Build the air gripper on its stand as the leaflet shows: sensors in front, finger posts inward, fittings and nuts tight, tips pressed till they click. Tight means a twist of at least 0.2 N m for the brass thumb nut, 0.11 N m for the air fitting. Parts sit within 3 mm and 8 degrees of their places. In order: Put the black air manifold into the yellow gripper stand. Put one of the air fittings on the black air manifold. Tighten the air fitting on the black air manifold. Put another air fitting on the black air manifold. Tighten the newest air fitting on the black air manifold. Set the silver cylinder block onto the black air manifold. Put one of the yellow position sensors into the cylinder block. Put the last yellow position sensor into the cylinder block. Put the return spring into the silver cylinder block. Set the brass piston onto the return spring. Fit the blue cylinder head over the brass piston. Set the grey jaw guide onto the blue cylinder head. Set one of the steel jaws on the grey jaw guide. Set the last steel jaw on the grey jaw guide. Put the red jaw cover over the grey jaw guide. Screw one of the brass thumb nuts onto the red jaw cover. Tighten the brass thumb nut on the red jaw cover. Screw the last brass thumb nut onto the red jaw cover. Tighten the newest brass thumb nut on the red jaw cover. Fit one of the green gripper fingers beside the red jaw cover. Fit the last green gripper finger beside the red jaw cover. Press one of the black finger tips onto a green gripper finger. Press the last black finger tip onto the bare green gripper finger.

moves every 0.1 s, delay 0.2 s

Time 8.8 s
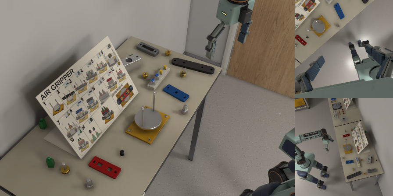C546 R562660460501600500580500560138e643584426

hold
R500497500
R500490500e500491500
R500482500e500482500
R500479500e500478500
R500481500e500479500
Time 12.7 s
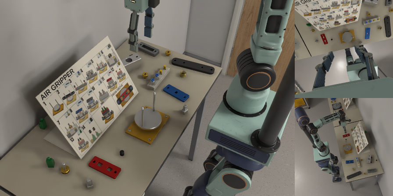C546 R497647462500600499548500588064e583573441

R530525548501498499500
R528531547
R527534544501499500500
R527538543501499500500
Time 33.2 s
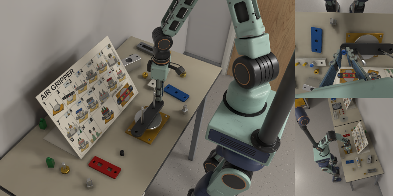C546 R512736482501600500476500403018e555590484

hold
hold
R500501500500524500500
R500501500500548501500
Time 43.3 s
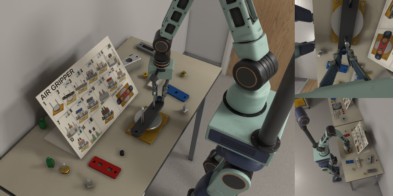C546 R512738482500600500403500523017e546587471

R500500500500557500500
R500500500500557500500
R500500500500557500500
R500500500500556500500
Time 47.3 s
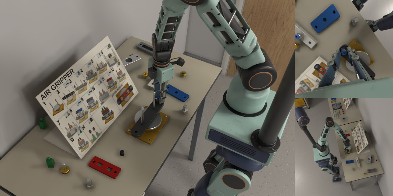C546 R512738482501600500570499428026e529591444

R500500500500443500500
R500500499499444500500
R500500500499444500500
R500500500500444500500
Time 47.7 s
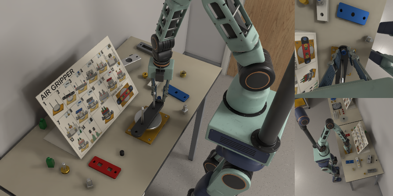C546 R512738481500600500600500507026e534588452

R500500500500443500500
R500500500500443500500
R500500501500443500500
R500500500500443500500
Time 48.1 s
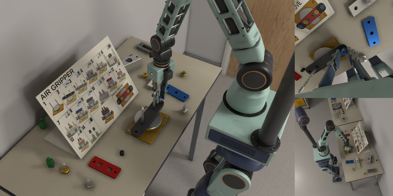C546 R512738481501600500568500573026e537587457

R501500500500444500500e507499511
R500500500500443500500
R500500500500443500500
R500500500500444500500
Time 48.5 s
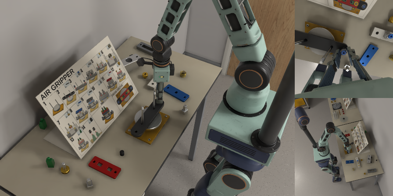C546 R512738482500600500489500599026e540587463

R501500500500444500500
R501500500500443500500
R500500500500443500500
R500500500500443500500
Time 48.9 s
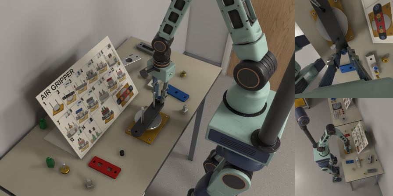C546 R512738482500600500417500556026e544587469

R500500500500444500500
R500500500500443500500
R500500500500443500500
R500500501500443500500e509504515
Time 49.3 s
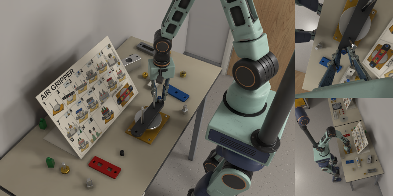C546 R512738482501600500404501473026e548588476

R500500500500443500500
R499500500500452500500
R500500500500474500500
hold
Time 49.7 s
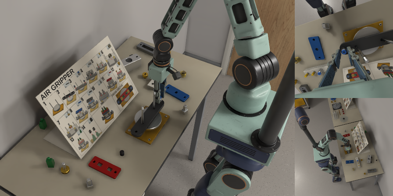C546 R512738482500600500467500406026e553590484

hold
hold
R500500500500501500484
hold
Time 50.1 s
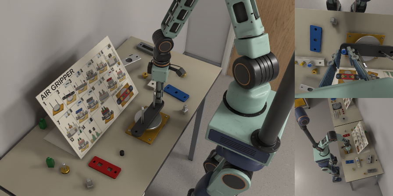C546 R512738482500600500480500402026e554590485

hold
hold
hold
hold
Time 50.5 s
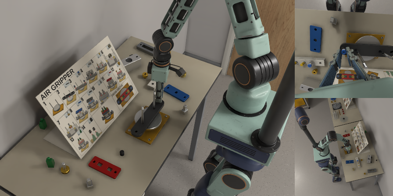C546 R512738482500600500479500402018e554590484

R500500500500508500500
R500500500500530500500
R500501500500549500500
R500501500500555500500
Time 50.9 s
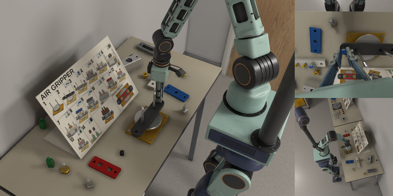C546 R512738482500600500460500408018e553590483

R500501500500556500500
R500500500500555500500
R500500500500556500500
R500501500500556500500
